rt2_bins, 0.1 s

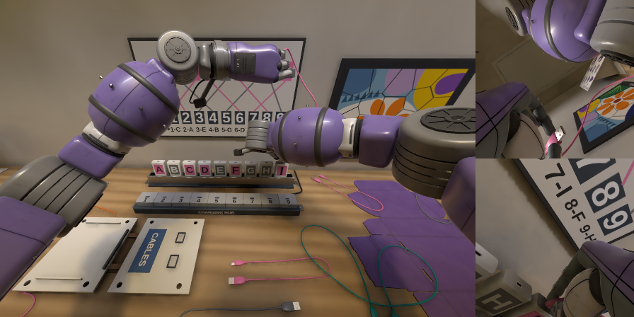R 702 -155 111, 13 -46 -88, 94 -23 26, 0, tips 7 44 122, 17 55 126, 6 45 63, -10 44 55. L 643 -96 400, 79 -61 -5, 61 79 0, 4, tips 17 -34 107, 18 -60 107, 6 -45 63, -10 -43 56. Base. Head 0 33. Camera 199 0 440, 84 0 -54, 0 -100 0

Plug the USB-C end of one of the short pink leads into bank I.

0 128 128 128 128 128 129 254 127 124 130 126 132 130 128 128 129 128 127 130 128 128 128 128 128 128 255 128 128 128 128 128 128 128 128 128 128 128 128 128 128 128 128 128
